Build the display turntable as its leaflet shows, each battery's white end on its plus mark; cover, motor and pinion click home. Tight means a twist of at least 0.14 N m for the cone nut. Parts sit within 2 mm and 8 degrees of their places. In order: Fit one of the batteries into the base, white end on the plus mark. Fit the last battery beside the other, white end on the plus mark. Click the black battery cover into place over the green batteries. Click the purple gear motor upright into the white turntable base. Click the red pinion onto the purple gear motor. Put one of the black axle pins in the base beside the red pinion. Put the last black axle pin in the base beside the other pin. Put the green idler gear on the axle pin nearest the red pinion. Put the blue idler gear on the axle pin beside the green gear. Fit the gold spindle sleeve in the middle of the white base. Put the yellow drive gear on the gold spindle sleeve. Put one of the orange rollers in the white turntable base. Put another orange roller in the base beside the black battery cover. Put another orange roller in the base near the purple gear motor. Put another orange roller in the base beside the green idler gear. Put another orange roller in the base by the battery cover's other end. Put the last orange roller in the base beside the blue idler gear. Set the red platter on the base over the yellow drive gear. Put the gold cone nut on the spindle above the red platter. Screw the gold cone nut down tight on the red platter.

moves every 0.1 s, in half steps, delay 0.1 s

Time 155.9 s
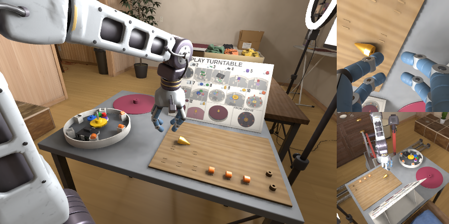C529 R503580376498599514401499489025t519479647i518520647m482520646r482480646e438500301

R603514419499534497500
R602520421501534498500
R596526425501532498500
R586532434501528498500
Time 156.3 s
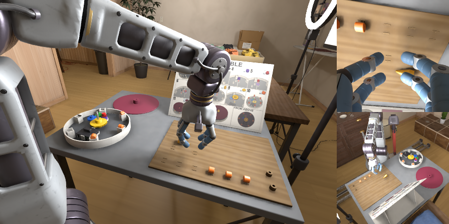C529 R527583357502599515402499517025t519479647i518520647m482520646r482480646e442500305

R560536454499520497500
R535534473498512499500
R515522489
hold
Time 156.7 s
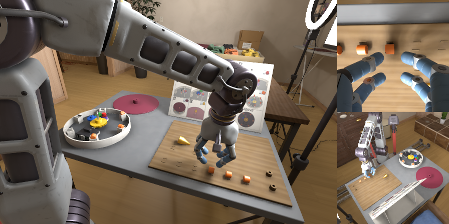C529 R538590348504599514405499530025t519479647i518520647m482520646r482480646e449500308

hold
R500500500
R500502500
R502512501
R503522499501502498500
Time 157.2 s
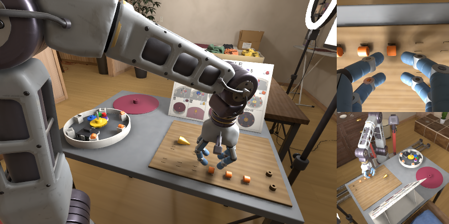C529 R538591348504599514405500530025t519479647i518520647m482520646r482480646e450500308

R503524499
R502522501500500500500
R502514501
R500506500
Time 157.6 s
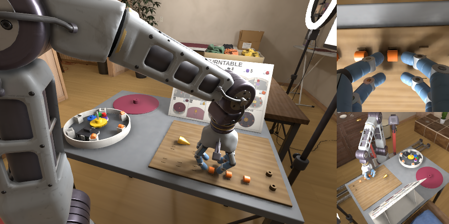C529 R539595348505599514405500530025t519479647i518520647m482520646r482480646e451500308

hold
hold
Rt500502500i500498500m500499500r500501500
Rt500505500i500495500m500496500r500505500
Ri500495500
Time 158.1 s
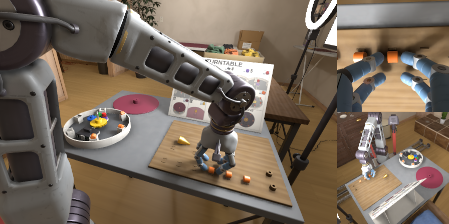C529 R539596348505599514405500530023t519480647i518520647m482520646r482480646e452500309

Rt500505500i500495500m500496500r500505500
Rt500505500i500495500m500496500r500505500
Rt500505500i500495500m500496500r500505500
Rt499500500i500499500m500496500r500505500
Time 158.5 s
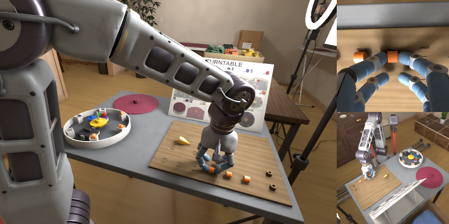C529 R539596348505599514405500530013t519486647i518515647m482515646r482486647e452500309

Rt500499499i500500499m500496500r500505500
R500500500m500496500r500505500
Rm500496500r500505500
Rm500496500r500505500
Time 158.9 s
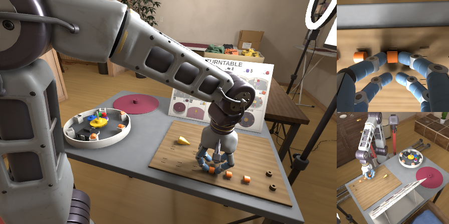C529 R539596348505599514405500530015t519484646i518515647m482511646r482492647e452500309

Rm500496500
Rm500496500
Ri500499500m500499500r500502499
Rt500504499i500494498m500495497r500507497
Rt500506498i500491497m500492496r500510495
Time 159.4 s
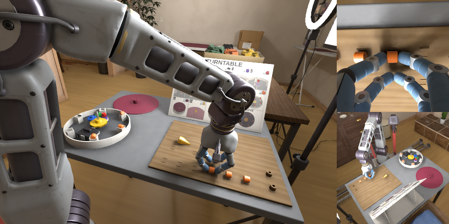C529 R539596348505599514405500530015t519484646i518515647m482508647r482494647e452500309

R497498501
R485486509500504500500
R469474522500510500500
R440470544499518502500
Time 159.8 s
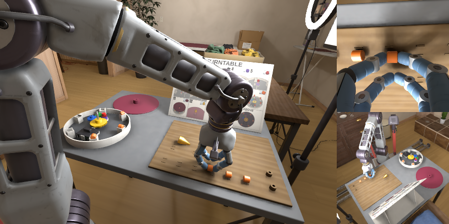C529 R538594349505599514405500531012t519486646i518514646m482508646r482496646e450500308

R416474562499524502500
R401482571499528502500
R396486572499530502500
R396488574499530502500
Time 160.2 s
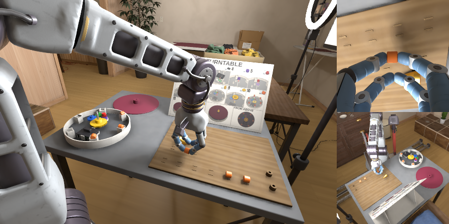C529 R519589363507599512413500549012t519486646i518514646m482508646r482496646e440500304

R395490575499530502500
R395492575499532502500
R395494575502532501500
R395494575502530501500
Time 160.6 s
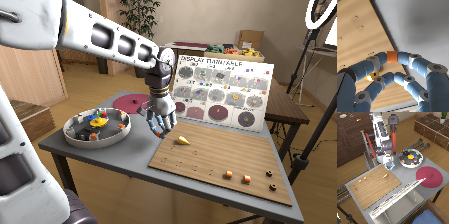C529 R496586378510599509426501568012t519486646i518514646m482508646r482496646e437500298

R395494575501530503500
R394496577501530503500
R396498578502530501500
R396498578500530500500
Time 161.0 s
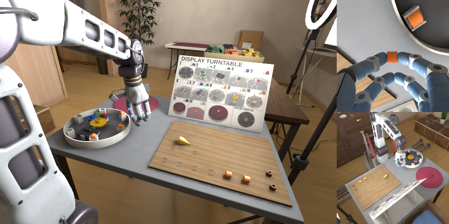C529 R474585394512599507443501582012t519486646i518514646m482508646r482496646e441500300

R394498577500530500500
R394500577502532501500
R397500576502532501500
R400502573502528501500
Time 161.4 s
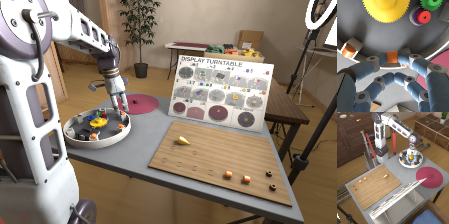C529 R452585411514599504464502593012t519486646i518514646m482508646r482496646e443500313

R410504566502526501500
R432506550502520501500
R454508533502514501500
R478504517
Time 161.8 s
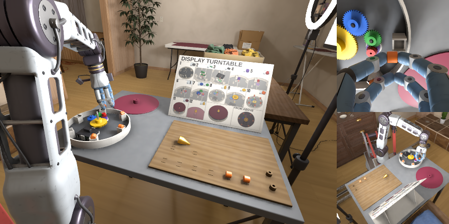C529 R435586423515599502480501598012t519486646i518514646m482508646r482496646e439503329

hold
R500500500
hold
hold
R500504500
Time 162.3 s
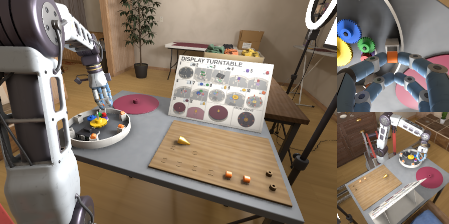C529 R433586424515599502482501598012t519486646i518514646m482508646r482496646e438503331

R498506499498498499500
R498508499
R498508499
R500510500
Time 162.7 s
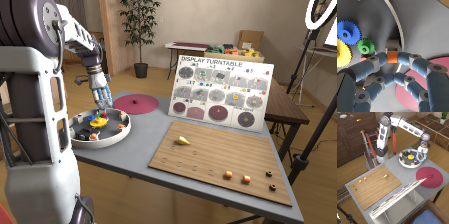C529 R433588424515599502481501598012t519486646i518514646m482508646r482496646e438503332

R500510500
R500510500
R499508502
hold
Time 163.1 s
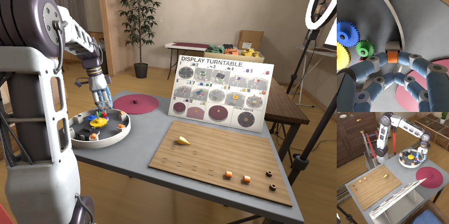C529 R433590424515599502481501598012t519486646i518514646m482508646r482496646e438504332

R500502500
hold
hold
Rt500503499i500496499m500496498r500504498
